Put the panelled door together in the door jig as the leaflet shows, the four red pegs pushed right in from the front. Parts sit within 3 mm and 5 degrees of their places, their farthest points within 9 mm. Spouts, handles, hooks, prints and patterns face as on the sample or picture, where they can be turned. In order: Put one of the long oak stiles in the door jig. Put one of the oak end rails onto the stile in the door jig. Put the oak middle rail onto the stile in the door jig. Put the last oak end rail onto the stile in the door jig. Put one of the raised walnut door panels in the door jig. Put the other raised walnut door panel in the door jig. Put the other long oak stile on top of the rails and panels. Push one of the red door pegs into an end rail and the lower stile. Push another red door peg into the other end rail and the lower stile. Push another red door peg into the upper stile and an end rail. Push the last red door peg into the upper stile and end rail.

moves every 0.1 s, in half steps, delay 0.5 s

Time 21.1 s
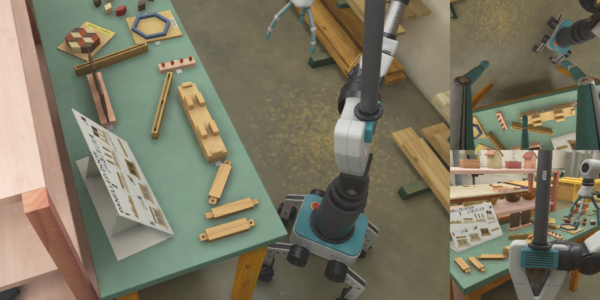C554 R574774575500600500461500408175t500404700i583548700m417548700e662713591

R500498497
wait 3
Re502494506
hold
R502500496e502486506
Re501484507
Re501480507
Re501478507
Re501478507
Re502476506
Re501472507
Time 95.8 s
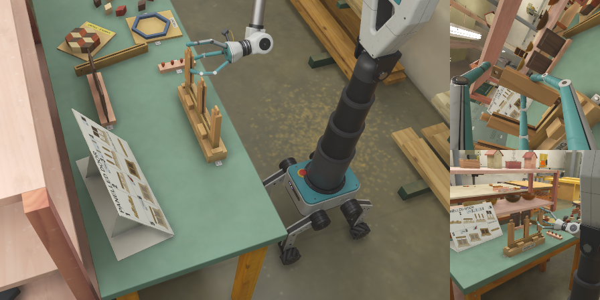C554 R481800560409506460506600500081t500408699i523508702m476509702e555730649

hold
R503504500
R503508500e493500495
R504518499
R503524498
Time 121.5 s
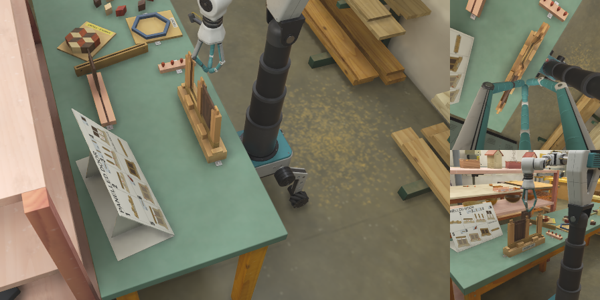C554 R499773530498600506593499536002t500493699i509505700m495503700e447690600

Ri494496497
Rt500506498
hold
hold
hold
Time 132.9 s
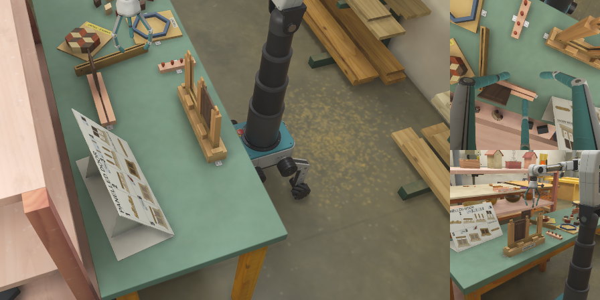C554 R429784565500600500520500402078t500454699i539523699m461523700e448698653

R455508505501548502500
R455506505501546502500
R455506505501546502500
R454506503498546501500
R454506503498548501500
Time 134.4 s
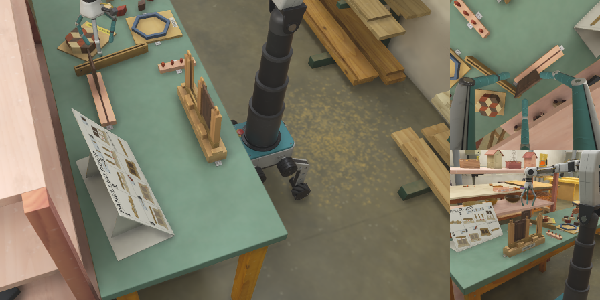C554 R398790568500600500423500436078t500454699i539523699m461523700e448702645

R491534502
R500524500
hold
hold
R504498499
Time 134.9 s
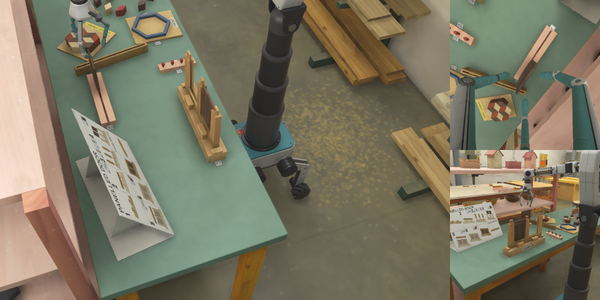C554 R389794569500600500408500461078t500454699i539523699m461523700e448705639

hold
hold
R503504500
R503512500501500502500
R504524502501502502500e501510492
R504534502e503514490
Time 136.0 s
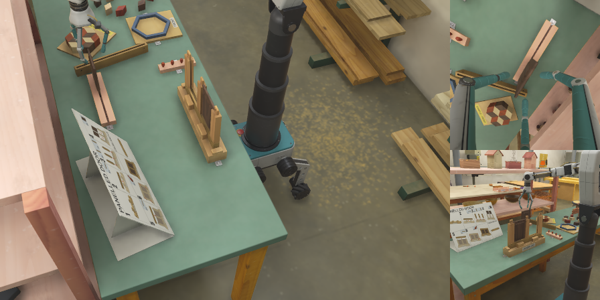C554 R389801569500600500407500464078t500454699i539523699m461523700e449708637

R503526498
R504520499
R503512500
hold
hold
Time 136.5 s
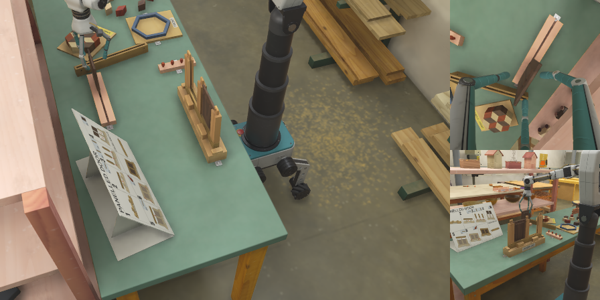C554 R389809570500600500407500464078t500454699i539523699m461523700e449712636

hold
R504498499
hold
hold
hold
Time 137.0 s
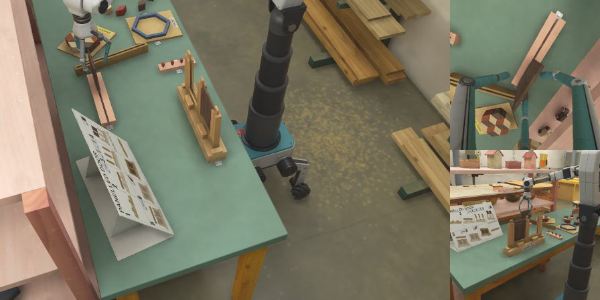C554 R389813570500600500407500464078t500454699i539523699m461523700e450715634

R504496499
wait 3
Rt500511501i489494501m512493500
Rt500508502
Rt500508502i489494500m512493500
Rt500510501i488493500m511493500
Rt500511500
Rt500512500
Rt500512500
Rt500512499m502499499
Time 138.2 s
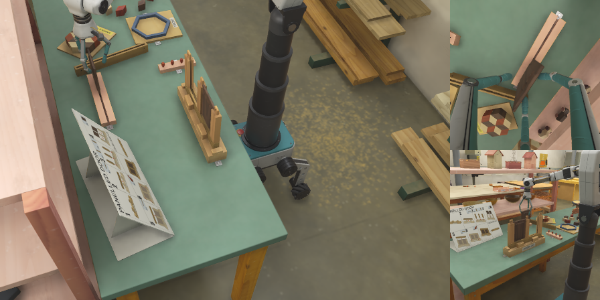C554 R389813570500600500407500464060t500462700i531518700m469518700e450715635

Rt500513498m503498499
Rt500513498m504498499
Ri500499499m503498499
Rt500512498i499498499m502497499
Rt500514496i499496498m501495499
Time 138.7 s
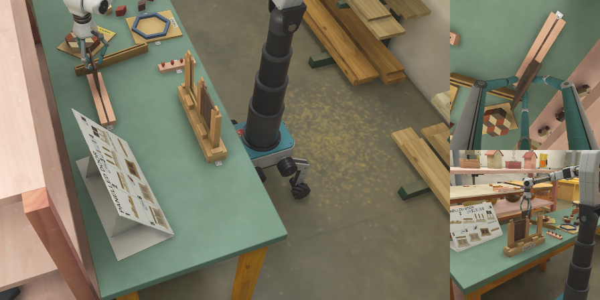C554 R389813570500600500407500464032t500478701i520512700m480512700e450715635

Rt500516494i498494498m500493499
R503492500t500518493i498491498m499490499
R503480500i498488498m498487499
R507464499t500517493i497485498m499486499
R518448496
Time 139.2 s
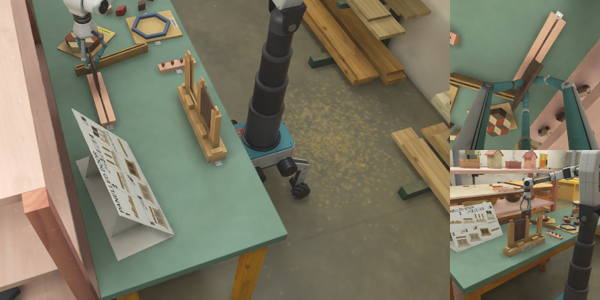C554 R389813570500600500407500464024t500491700i520513700m482513699e450715635

R534436491e493466526
R554430485e494458538
R576428481
R597430477
R609430473
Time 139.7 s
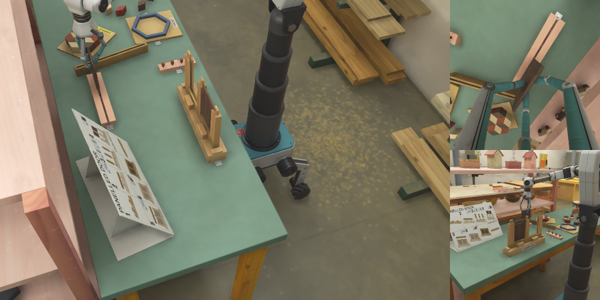C554 R389811570500600500407500464023t500493700i519514699m481514700e450714636

R613430472
R613430469
R612430471500500497500
R612430468e499468506
R611430469e498464494
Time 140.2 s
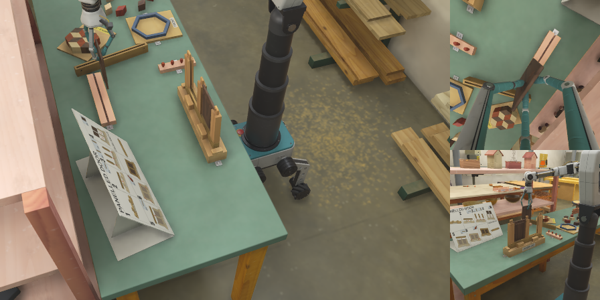C554 R401797566499600500407499464023t500493700i519513700m481513700e448706644

R611430466e498466491
R611430466e498466484
R611430466
R611432466
R614434467
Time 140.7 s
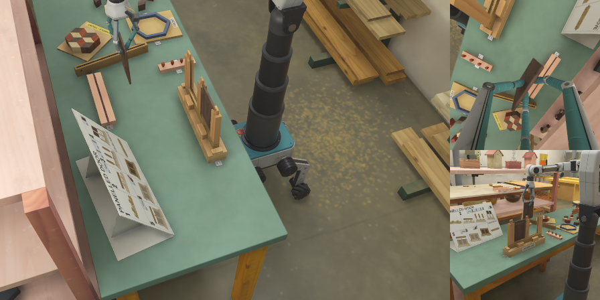C554 R424783560499600500407499464023t500493700i519513700m481513700e448700649

R615434468
R615436468
R616436470
R617440471500500497500e508456448
R617440471e509454447
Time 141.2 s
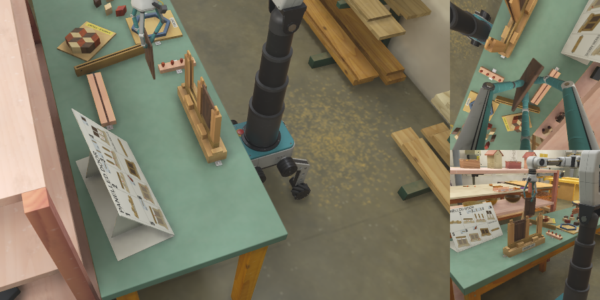C554 R448768553500600500407500464023t500493700i519513700m481513700e448692644

R603454475
R576478481
R547498489
hold
hold
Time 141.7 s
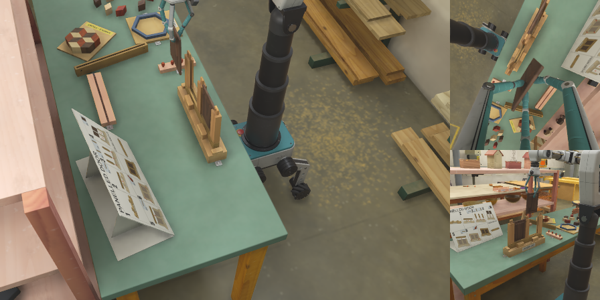C554 R472755547500600500407500464023t500493700i519513700m481513700e448684634

hold
R504498499
hold
hold
R503502500501500502500
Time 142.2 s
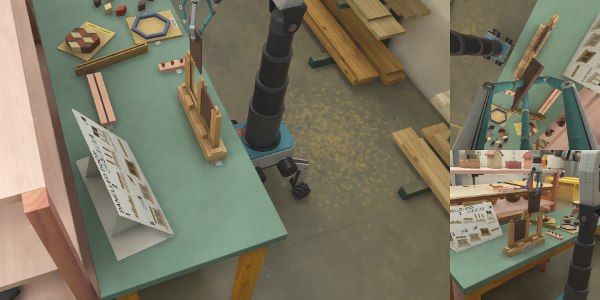C554 R487750543501600500407501464023t500493700i519513700m481513700e450679626

R503508500502498503500
R504514502
R504516502
R503520500501498502500
R503522500
R504524499
R504524499
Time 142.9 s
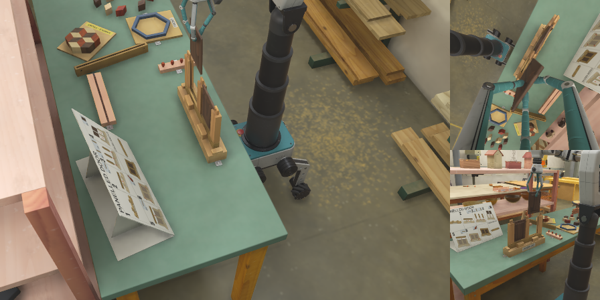C554 R487751543500600501407500464023t500493700i519513700m481513700e450680626

R503522498
R503518498
R503512498
hold
R503502500
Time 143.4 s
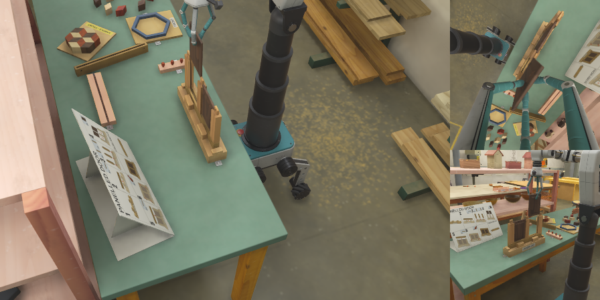C554 R487756544499600501407500463023t500493700i519513700m481513700e449682625

R503500500
hold
hold
R504510499
R504524499
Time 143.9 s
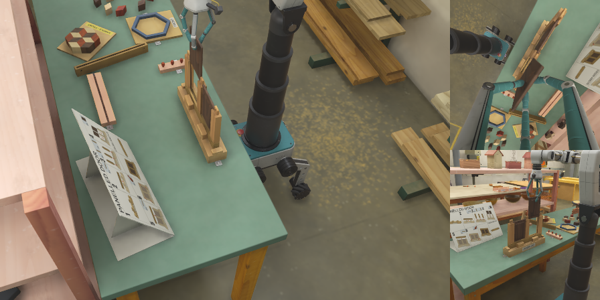C554 R487760543499600501407500462023t500493700i519513700m481513700e449685625

R504548499
R502566499
R502580499
R503586500
R504588499
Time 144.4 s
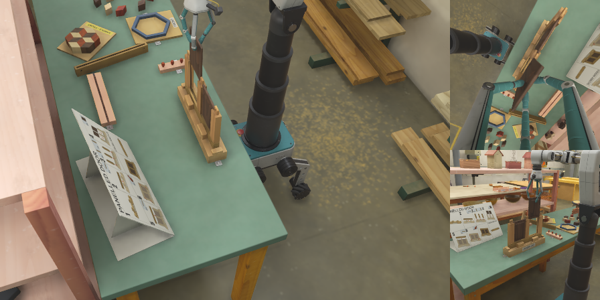C554 R487761544499600501407500463023t500493700i519513700m481513700e449685625

R504586499
R503582500e503546500
R503574500
R503558500
R504542499
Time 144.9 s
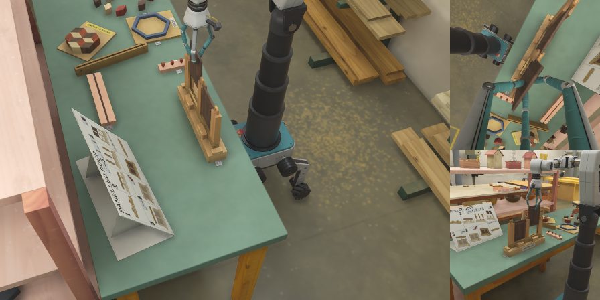C554 R487777544499600502407500463023t500493700i519513700m481513700e449694625

R503526498
R504516499
R502506499
hold
hold
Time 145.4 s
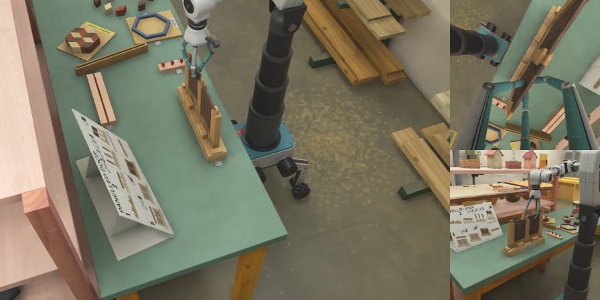C554 R487793544499600502407500463023t500493700i519513700m481513700e449704624

Rt500493499i512507501m488507501
Rt500494498
Ri513508501m487508501
Rt500491500i512507500m489507500
Rt500488501i510504499m491505499
R503500498t500486502i506502499m495502499
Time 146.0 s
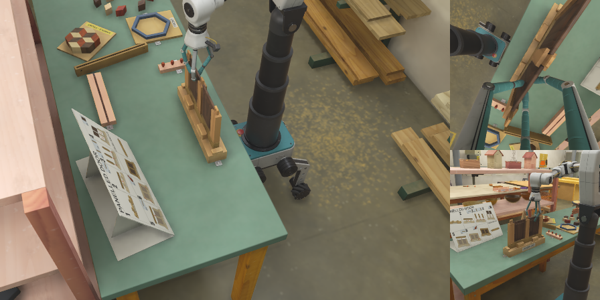C554 R487796544499600501407500462023t500492700i519513700m481513700e450707624

Rt500486501i501499499
Rt500487501
Rt500488500
Rt500489500
hold
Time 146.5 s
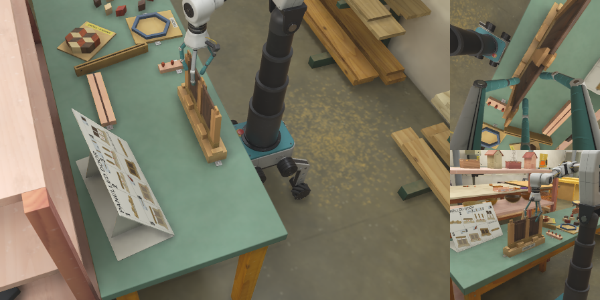C554 R487796544499600501407500463062t500478699i539523700m462523700e450707624

hold
hold
hold
hold
hold
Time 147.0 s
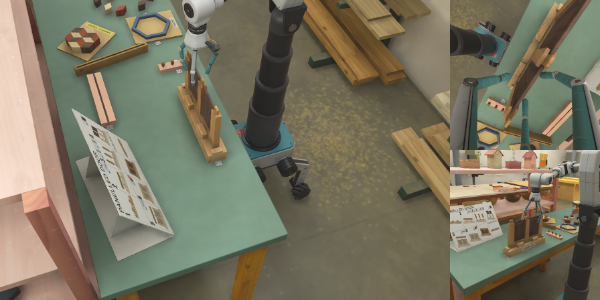C554 R487796544499600501407500463075t500458700i539522699m461523700e450707624

hold
R502498499
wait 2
R502488499
R502474499
R502454499
R498438501500502500500
R486432508498508501500
R470434516498514501500
R445444528497522502500e492462557
R427452537495528504500e492468575
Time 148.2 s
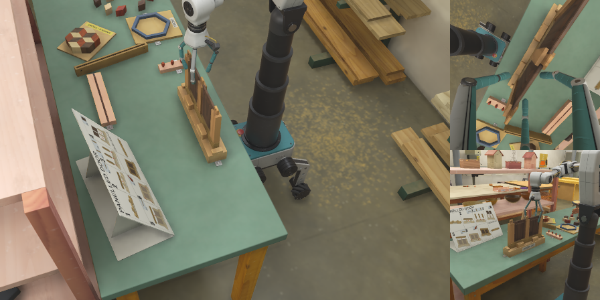C554 R487794544499600501407500463076t500456700i539522699m461523700e450706624

R407462547494536505500e495472593
R396472556494542505500
R393484561492546506500
R395496564491546507500
R402508567492546509500
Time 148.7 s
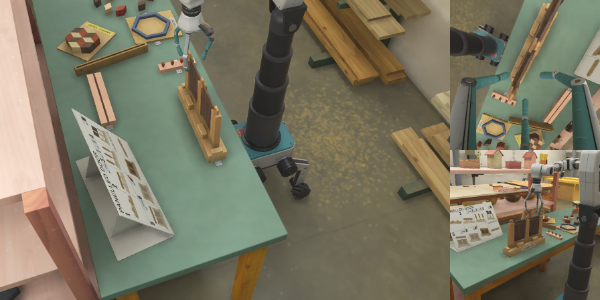C554 R480781547498600500404498471076t500456700i539522699m461523700e448698630

R408520570490544510500
R413534574491544512500
R418544577490544513500e526526594
R426556581490544513500e530534591
R430566583488544514500e535536590
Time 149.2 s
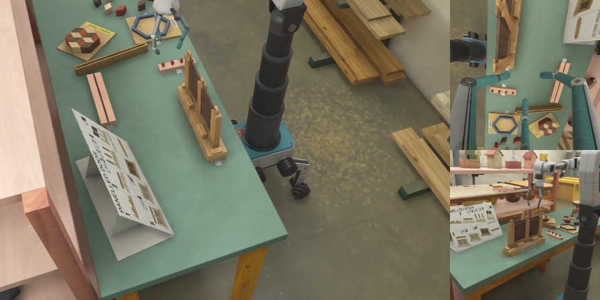C554 R457777559494600495400494503076t500456700i539522699m461523700e448695651

R433574583488544514500
R432576582488544514500
R431576580484542512500
R427576578481540512500
R421576577477538513500e547534570
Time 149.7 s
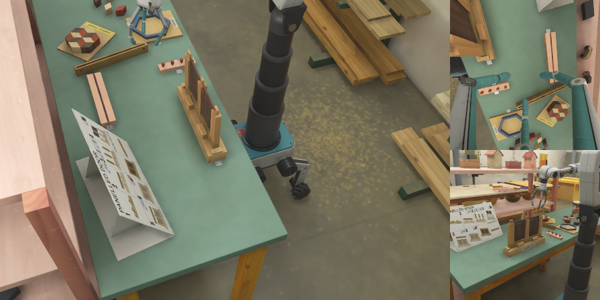C554 R438786576483598491408488536076t500456700i539522699m461523700e453700670

R418574574474536513500e547532563
R416572571471534512500e546528558
R415572567469530512500e543532548
R425570557472526509500e534532534
R441568544476520509500e526534520
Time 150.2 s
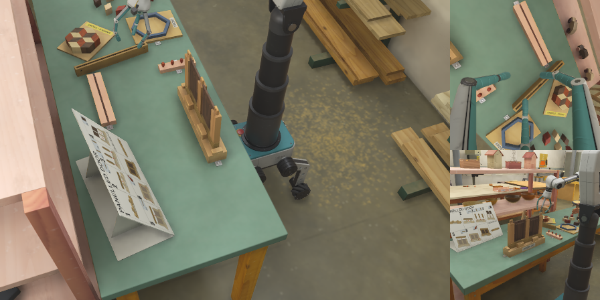C554 R421803593472595488425486565076t500456700i539522699m461523700e461710687

R464558526
R484546512492506503500
R497526502
hold
R503500498
